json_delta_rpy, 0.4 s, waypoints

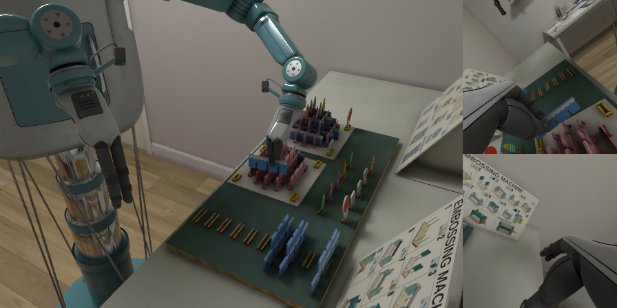R 473 19 330, 0 0 -100, 100 0 0, 96, tips 15 -12 123, 21 106 124, 4 106 125. L 316 429 114, -1 -7 -100, -65 76 -5, 0, tips 15 -41 124, 16 -54 125, 6 -45 63. Base. Camera 1008 -53 710, -73 38 -56, 48 88 -3

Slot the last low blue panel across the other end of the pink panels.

{"right": {"position": {"x": 0.1, "y": -0.2, "z": 0.0}}, "left": {"position": {"x": -6.9, "y": 6.8, "z": -1.2}, "rotation": {"roll": -0.1, "pitch": -0.1, "yaw": -5.5}, "thumb": {"thumb_x": 0.5, "thumb_y": -7.1, "thumb_z": -2.8}, "index": {"index_x": 0.9, "index_y": 7.3, "index_z": -2.8}, "middle": {"middle_x": 0.0, "middle_y": 0.0, "middle_z": -0.2}}}
